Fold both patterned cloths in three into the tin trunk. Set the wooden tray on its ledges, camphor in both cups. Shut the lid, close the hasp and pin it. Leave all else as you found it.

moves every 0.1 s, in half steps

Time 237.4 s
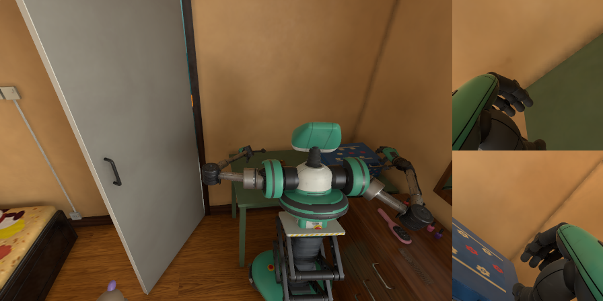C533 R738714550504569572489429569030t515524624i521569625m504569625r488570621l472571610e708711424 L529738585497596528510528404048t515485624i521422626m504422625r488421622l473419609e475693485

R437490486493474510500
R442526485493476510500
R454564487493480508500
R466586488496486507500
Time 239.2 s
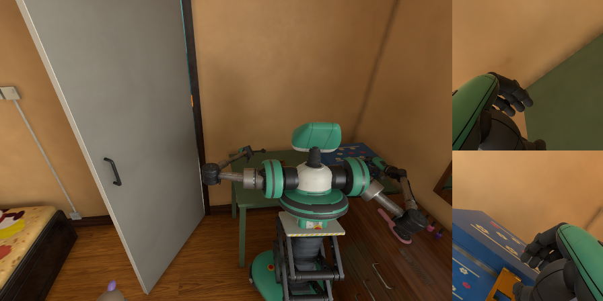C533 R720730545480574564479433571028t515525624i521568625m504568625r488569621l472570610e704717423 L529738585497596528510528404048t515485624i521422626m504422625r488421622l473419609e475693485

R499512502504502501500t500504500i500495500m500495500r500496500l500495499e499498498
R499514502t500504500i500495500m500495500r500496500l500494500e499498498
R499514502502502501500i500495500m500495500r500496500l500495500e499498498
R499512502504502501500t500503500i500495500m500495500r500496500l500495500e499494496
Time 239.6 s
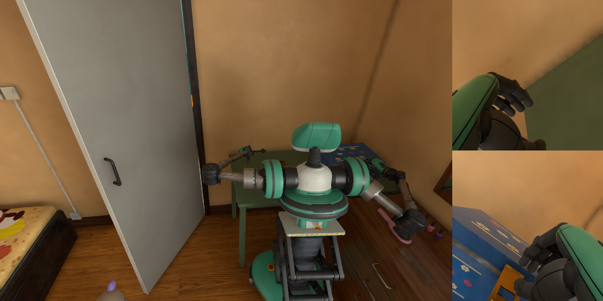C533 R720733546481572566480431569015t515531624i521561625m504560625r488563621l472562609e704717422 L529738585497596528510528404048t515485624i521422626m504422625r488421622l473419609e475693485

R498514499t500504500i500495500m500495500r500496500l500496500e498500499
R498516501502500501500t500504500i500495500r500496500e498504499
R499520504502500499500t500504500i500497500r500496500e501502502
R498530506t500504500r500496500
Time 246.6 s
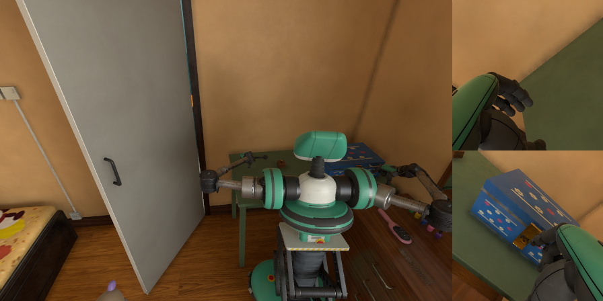C533 R721726509495597522477477595071t515488623i515604624m506543575r490539567l479539560e704679398 L531738568498596528506528404048t515485624i521422626m504422625r488421622l473419609e473693470

Rr500501499e505554497
Re506562500
Re506564502
R499498502e505564506
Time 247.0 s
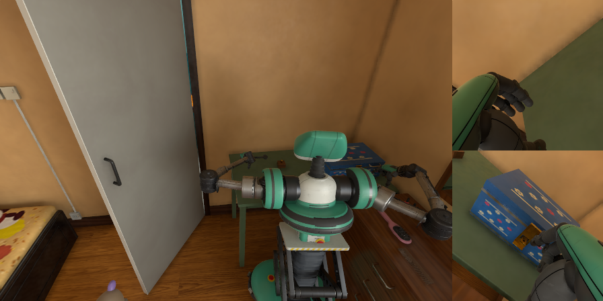C533 R721726509494597522477477595071t515488623i515604624m506543575r490540567l479539560e705691398 L531738568498596528506528404048t515485624i521422626m504422625r488421622l473419609e473693470

Re504564509
Re502566513
Re502548513
hold
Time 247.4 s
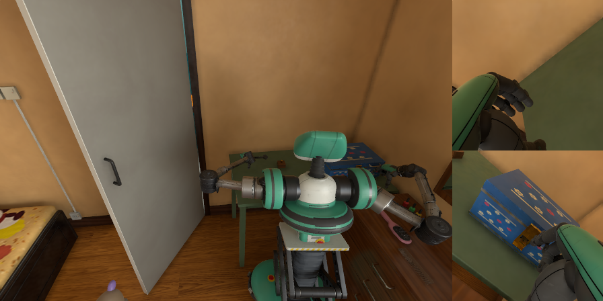C533 R721726510494597522477477595071t515488623i515604624m506543575r490540567l479539560e706704400 L531738568498596528506528404048t515485624i521422626m504422625r488421622l473419609e473693470

hold
hold
hold
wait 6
R494498507t500509502i500497501
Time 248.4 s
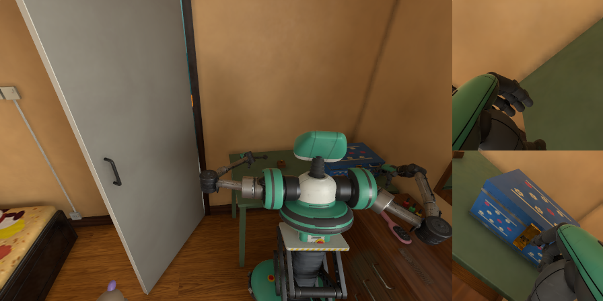C533 R721726510494597522477478595071t515488623i515604624m506543575r490540567l479539560e706704400 L531738568498596528506528404048t515485624i521422626m504422625r488421622l473419609e473693470

R487496517t500514501i500491501
R476490531500504500500t500516501i500488501
R469486543499506502500t500512500i500491500
R456484558499506502500t500512500i500495498
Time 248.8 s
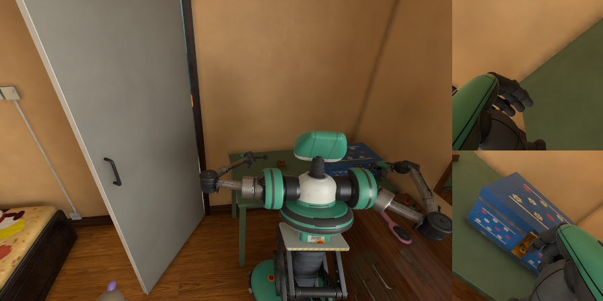C533 R716724517494597522480478595045t515507624i515590626m506543575r490540567l479539560e709701403 L531738568498596528506528404048t515485624i521422626m504422625r488421622l473419609e473693470

R448482570499508502500t500513500i500493499
R441478581499508502500t500512500i500490500e549472566
R440476585499510504500t500510500i500488500e551478584
R437474586499510502500t500508500i500488500
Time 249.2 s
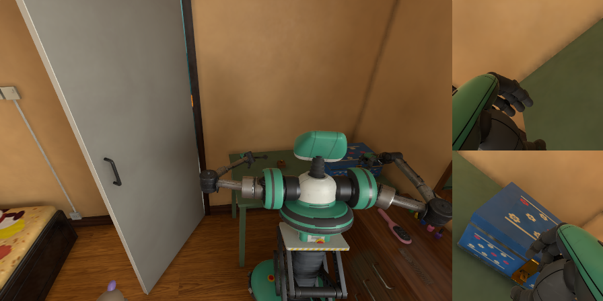C533 R705720532493598521485478596027t515520624i515580626m506543575r490540567l479539560e719696417 L531738568498596528506528404048t515485624i521422626m504422625r488421622l473419609e473693470

R437476586499510502500t500501500i500489500
R437476586499510502500t500502500i500495500
R438476584499510502500t500499500
R437482582499512502500t500507499i500493499m500500499r500500498l500500499
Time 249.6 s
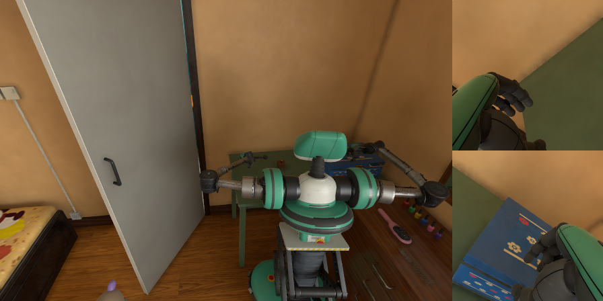C533 R691715552493598520493480598019t515523624i515571626m506543574r490540566l479539560e727691439 L531738568498596528506528404048t515485624i521422626m504422625r488421622l473419609e473693470

R433486579501514504500t500502500i500497500m500501500r500500499l500499500
R428498569501516504500t500505499i500494499
R424508561499518504500t500499500i500501500r500500501
R418518551498522506500
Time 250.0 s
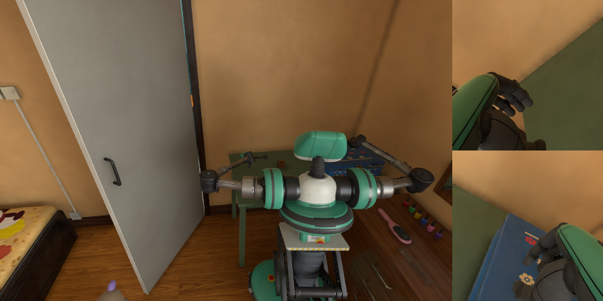C533 R677715564492598520503481598013t515527624i515566625m506544574r490540566l479539560e727689461 L531738568498596528506528404048t515485624i521422626m504422625r488421622l473419609e473693470

R412528543498526508500
R410536538498528508500l500501500e469496599
R408540536498528508500m500499500
R408540536498528508500
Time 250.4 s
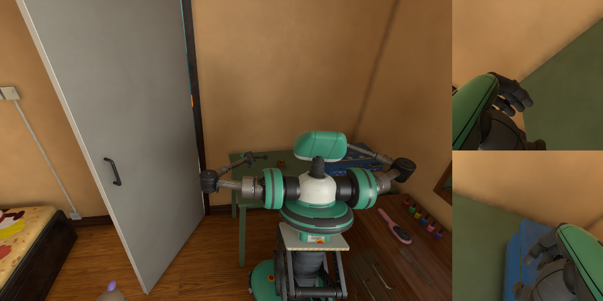C533 R656723574489598519525484595015t515526624i516567625m506544575r490540566l479539560e721689482 L531738568498596528506528404048t515485624i521422626m504422625r488421622l473419609e473693470

R407544533496528507500
R407542533496528507500
R405542533498528508500e422508590
R407540533498528508500e413508583
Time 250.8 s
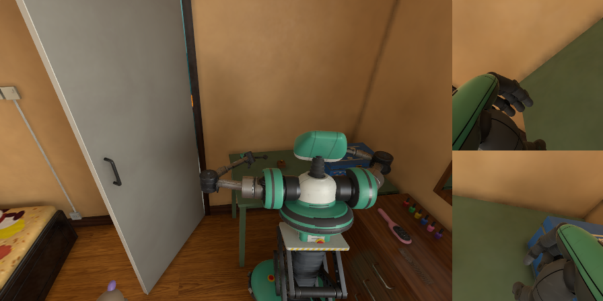C533 R639731580488598518543489590015t515525624i516567625m506543575r490540566l479539560e706691503 L531738568498596528506528404048t515485624i521422626m504422625r488421622l473419609e473693470

R407540533498528508500e407514575
R407542533497528510500e401522567
R406542535498528508500e396522557
R411538533498526508500e395520546
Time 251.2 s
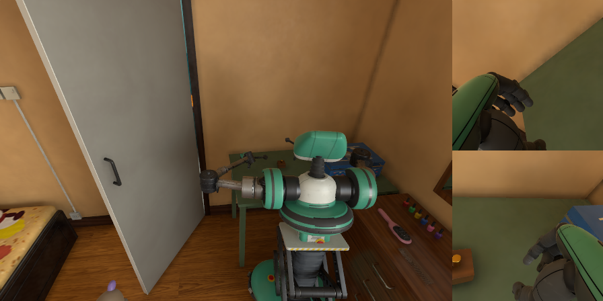C533 R617741589485597518563495578015t515525624i516567625m506543575r490540566l479539560e686695517 L531738568498596528506528404048t515485624i521422626m504422625r488421622l473419609e473693470

R416536530498524508500e398520535
R430530525500522508500e412518524
R444524521500518506500
R462516516499512504500
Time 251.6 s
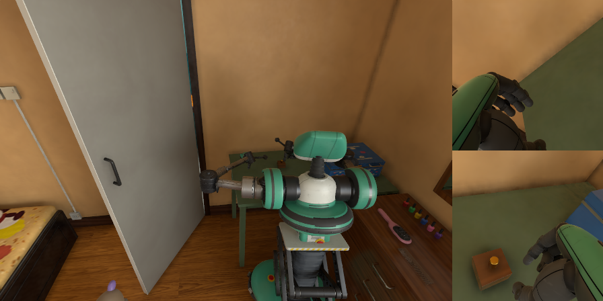C533 R603747594483597519574499568015t515525624i516567625m506543575r490540566l479539560e667698523 L531738568498596528506528404048t515485624i521422626m504422625r488421622l473419609e473693470

R474510509499508502500
R487504502
hold
hold
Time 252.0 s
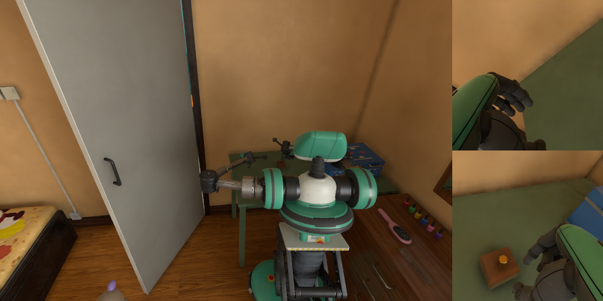C533 R600748595483597519575500566015t515525624i516567625m506543575r490540566l479539560e662699523 L531738568498596528506528404048t515485624i521422626m504422625r488421622l473419609e473693470

R500506515
R498514529
R496520541
R493524546502500501500
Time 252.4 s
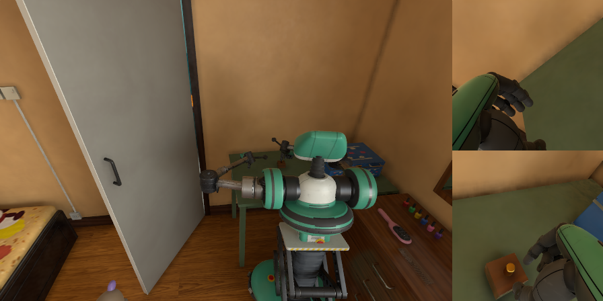C533 R600752601483597519575500566015t515525624i516567625m506543575r490540566l479539560e658700524 L531738568498596528506528404048t515485624i521422626m504422625r488421622l473419609e473693470

R496528536
R498532520
R500528508
R499522502
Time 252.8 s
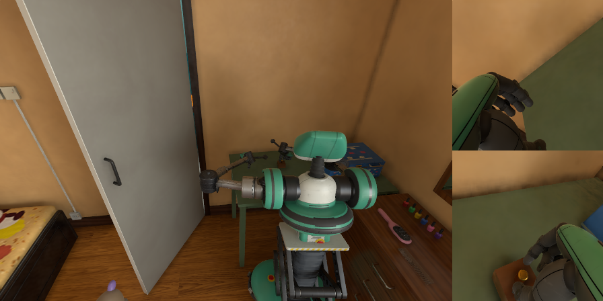C533 R600758605483597519575500566015t515525624i516567625m506543575r490540566l479539560e653703523 L531738568498596528506528404048t515485624i521422626m504422625r488421622l473419609e473693470

R499512498
R501504498
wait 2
Rt500502500i500498500
Rt500504500i500496500
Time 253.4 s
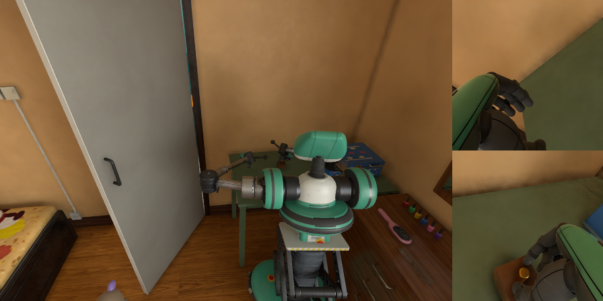C533 R600759605483597520575500566015t515526624i516567625m506543575r490540566l479539560e653704523 L531738568498596528506528404048t515485624i521422626m504422625r488421622l473419609e473693470

hold
Rt500503500i500496500
Rt500503500i500496500
Rt500503500i500496500
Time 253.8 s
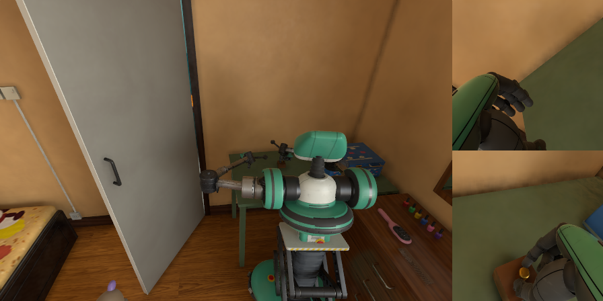C533 R600759605483597520575500566008t516530624i516562625m506543574r490540566l479539560e653704523 L531738568498596528506528404048t515485624i521422626m504422625r488421622l473419609e473693470

Rt499503500i500496500
Rt499503500i500495500
Rt500501499i500498499
Rt501507498i501493497m500500498r500501498l500500498
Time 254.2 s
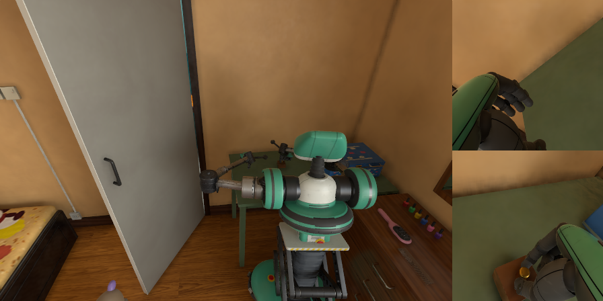C533 R600759605483597520575500566005t515531624i516559626m506543574r490540566l479539560e653704523 L531738568498596528506528404048t515485624i521422626m504422625r488421622l473419609e473693470

Rt502512496i502489495m500500497r500500497
Rt502514496i502488496m500500497r500500497l501500497
Rm500500497r500500497
Rt501513496m500500497r500500497l501501498
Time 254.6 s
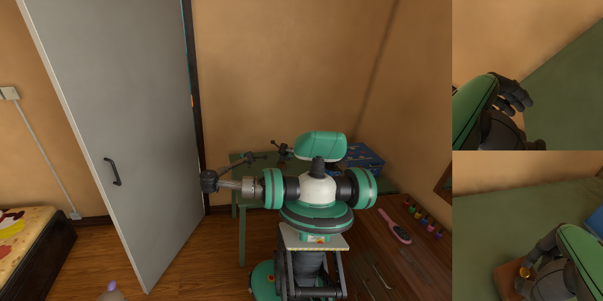C533 R600759605483597520575500566003t515533624i516558625m506543571r490540563l479540557e653704523 L531738568498596528506528404048t515485624i521422626m504422625r488421622l473419609e473693470

Rm500500497r500500497l500500498
Rm500500497r500500497l500500498
hold
Rm500500497r500501497l500501498
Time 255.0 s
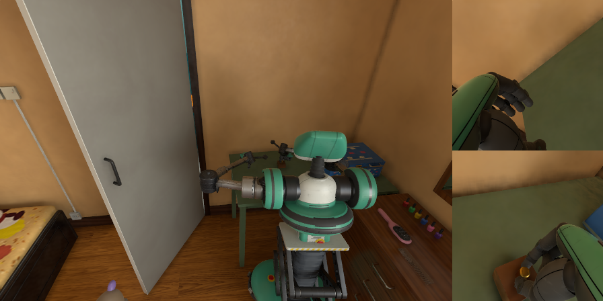C533 R600759605483597520575500566003t515533624i516558625m506544568r490540559l479540554e653704523 L531738568498596528506528404048t515485624i521422626m504422625r488421622l473419609e473693470

R500492500
R500484500m500500497l500501498e503486503
R500470500r499501499l500501498e505480504
R501460498e508480502
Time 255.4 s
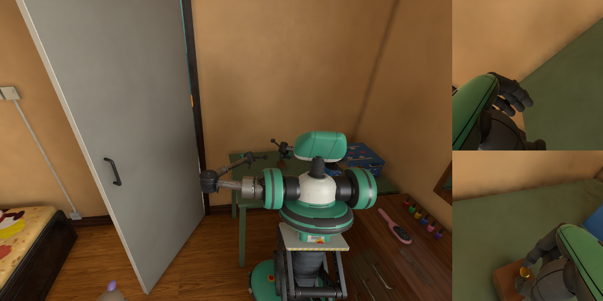C533 R599755605483597520575500566003t515533624i516559625m507544564r490541557l478541551e654702524 L531738568498596528506528404048t515485624i521422626m504422625r488421622l473419609e473693470

R505450497m500501498r500501499e512478501
R512446493e518476501
R529436486500504500500e537472500
R547428476500508500500r499501499e554470499
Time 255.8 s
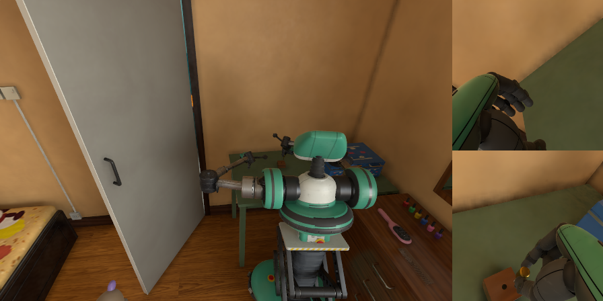C533 R603743603483596521576499565004t515533624i516559625m507545562r490542556l478542551e658697524 L531738568498596528506528404048t515485624i521422626m504422625r488421622l473419609e473693470

R562424472500510500500e566468496
R567420470498510501500
R568418468498510501500
R566418465498510499500
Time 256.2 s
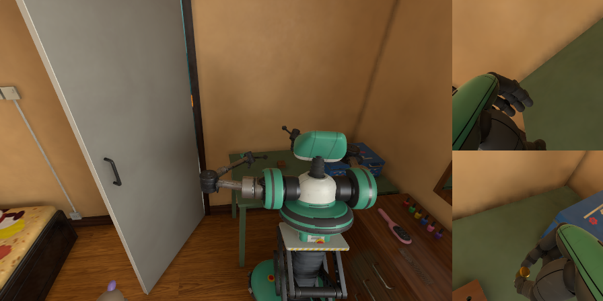C533 R617726597484596522581500559004t515533624i516559625m507545562r489543556l478542551e672691522 L531738568498596528506528404048t515485624i521422626m504422625r488421622l473419609e473693470

R568420466498512499500
R570426466498512499500e554466478
R578444462498512499500
R587462459500514500500
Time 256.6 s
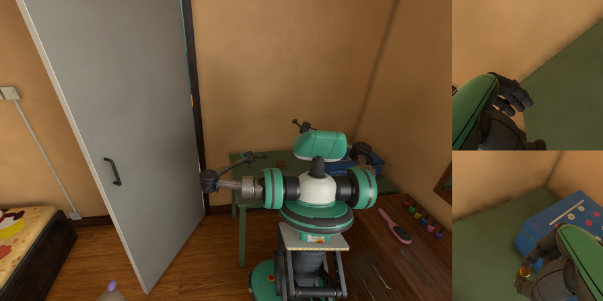C533 R632713589486596523585500552004t515533624i516559625m507545562r489543556l478542551e684685518 L531738568499596528506528404048t515485624i521422626m504422625r488421622l473419609e473692470

R594478455498514499500e574488461
R599486454498514499500e579480450
R601490452498516499500e577474443
R599490452498516499500e569478441
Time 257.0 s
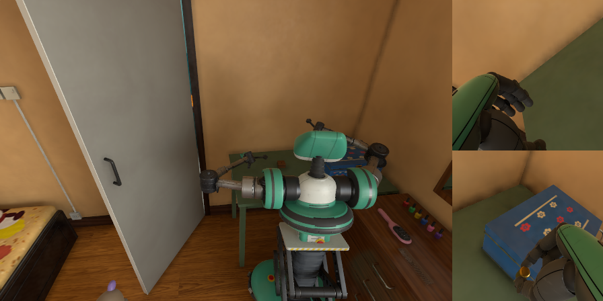C533 R653710579489596524590500543004t515533624i516559625m507545562r489543556l478542551e700681508 L531738568498596528506528404048t515485624i521422626m504422625r488421622l473419609e473693470

R599490452498516499500e566492438
R599490452498516499500e563502435
R599490452498516499500e556508435
R597492453498514499500e551508434
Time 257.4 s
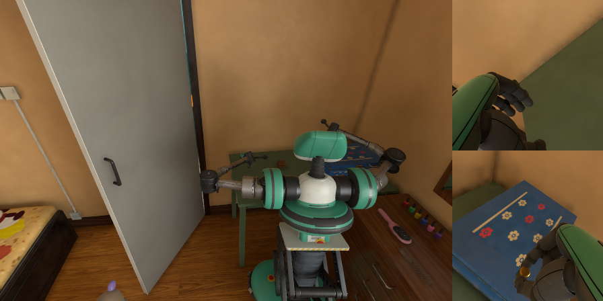C533 R673708569491596525594500533004t515533624i516559625m507545562r489543556l478542551e713681495 L531738568498596528506528404048t515485624i521422626m504422625r488421622l473419609e473693470

R594498455498514501500e548508429
R592510456499514502500
R585532458500514500500
R578556460498512499500
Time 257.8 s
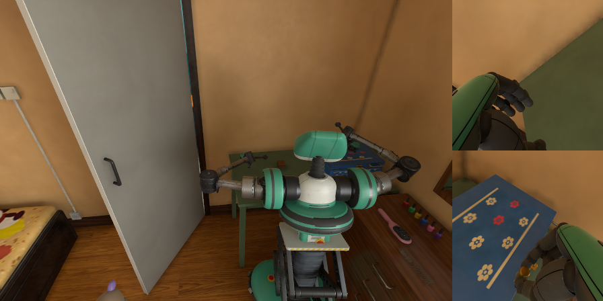C533 R690710561493596526597501525004t515533624i516559625m507545562r489543556l478542551e722684479 L531738568498596528506528404048t515485624i521422626m504422625r488421622l473419609e473693470

R573570465498512499500
R571574464498512499500
R571572464500512500500
R570570466500510500500
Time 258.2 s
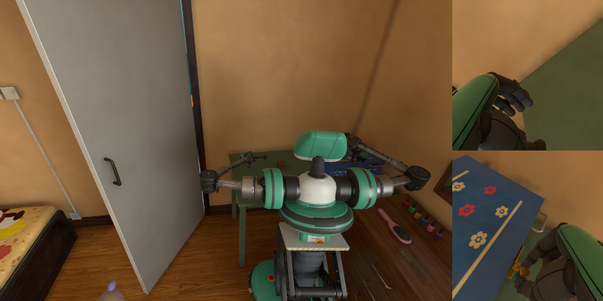C533 R707727553495597526599501516004t515533624i516559625m507545562r489543556l478542551e727689465 L531738568498596528506528404048t515485624i521422626m504422625r488421622l473419609e473693470

R562568474500508500500
R548560487500508500500
R529542502
R511524512501502498500
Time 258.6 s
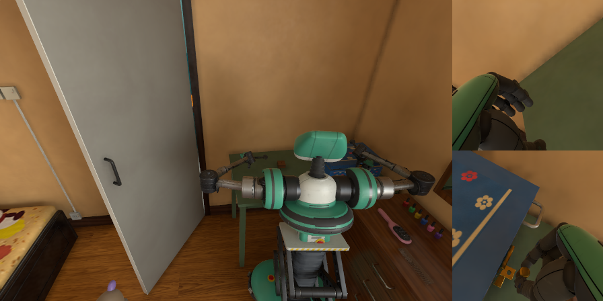C533 R716738552496597526599501511004t515533624i516559625m507545562r489543556l478542551e728691458 L531738568498596528506528404048t515485624i521422626m504422625r488421622l473419609e473693470

R501510511
hold
hold
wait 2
R508500507
